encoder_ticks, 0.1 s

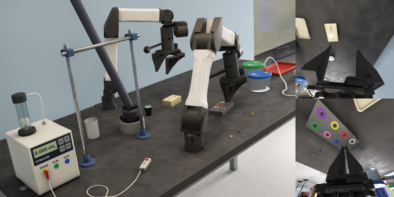R joints 25 31 84 59 94 37, 409 -120 36, 12 -2 -99, 22 98 0, 7. L joints 26 9 89 84 90 28, 286 164 150, -4 1 -100, -3 100 1, 75. Camera -646 -1149 573, 51 80 -32, 82 -57 -11
2334,2396,3006,2723,3120,2474,7,2347,2145,3064,3007,3066,2364,75

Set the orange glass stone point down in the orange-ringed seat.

2334,2400,3007,2720,3123,2471,6,2347,2145,3064,3007,3066,2364,75
